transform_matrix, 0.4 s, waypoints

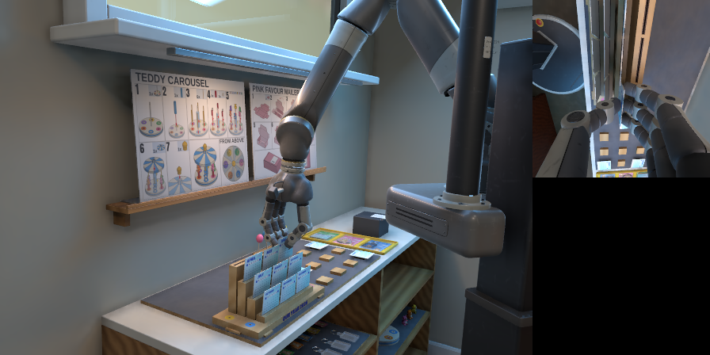R 365 311 161, 8 3 -100, 76 64 8, 0, tips 0 -11 175, 30 10 178, 0 9 178, -30 8 178. Base. Camera -671 697 478, 94 -30 -14, -30 -95 3
matrix: -0.640 0.764 0.077 0.365 0.768 0.640 0.035 0.311 -0.023 0.081 -0.996 0.161; gripper: 0.000; thumb: 0.000 -0.011 0.175; index: 0.030 0.010 0.178; middle: 0.000 0.009 0.178; ring: -0.030 0.008 0.178
base: 0.000 0.000 0.000

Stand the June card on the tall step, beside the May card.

matrix: -0.641 0.765 0.061 0.366 0.768 0.639 0.054 0.310 0.002 0.082 -0.997 0.159; thumb: 0.000 -0.005 0.173; index: 0.030 0.006 0.176; middle: 0.000 0.005 0.176; ring: -0.030 0.005 0.177
